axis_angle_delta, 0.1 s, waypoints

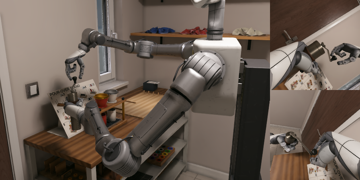R 749 -72 1257, -8 2 -100, 76 64 -5, 18, tips 15 28 134, 16 77 135, 7 48 74, -11 44 67. L 715 0 1163, 34 -93 17, -93 -36 -10, 0, tips 18 -41 121, 22 -45 100, 6 -33 92, -9 -28 80. Base. Camera 35 1105 1564, 30 -91 -27, -95 -31 -1

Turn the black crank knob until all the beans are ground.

right position: 0.3 0.4 0.0; rotation: -0.43 0.90 0.00 0.6; gripper: 1.7; thumb: 0.0 0.1 0.1; index: 0.0 -0.1 0.1; middle: 0.0 0.0 0.6; ring: 0.0 0.0 0.4
left position: -0.1 -0.1 0.0; rotation: 0.91 0.32 0.25 0.5; thumb: 0.9 -4.6 -2.3; index: -0.1 -0.2 -4.3; middle: -0.1 -1.1 -3.6; ring: 0.0 -1.7 -3.0
base: 0.0 0.1 0.0
